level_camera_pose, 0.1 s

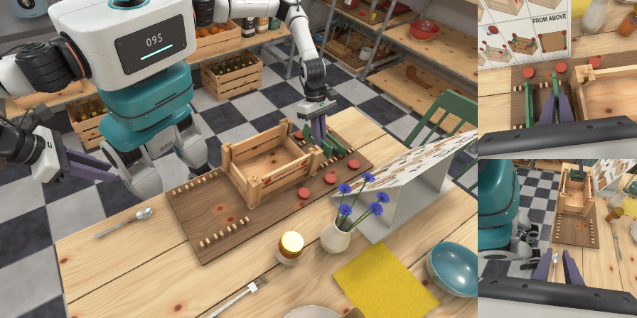R -325 560 422, 49 82 30, 52 0 -86, 27. L 290 706 658, 22 91 -36, -85 0 -53, 8. Base. Camera 801, 1 77 64, 100 -1 0
R419640355549582530552500414027 L573677414522591464415500447008 B500500500

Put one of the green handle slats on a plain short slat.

L573665414522591464415500447000
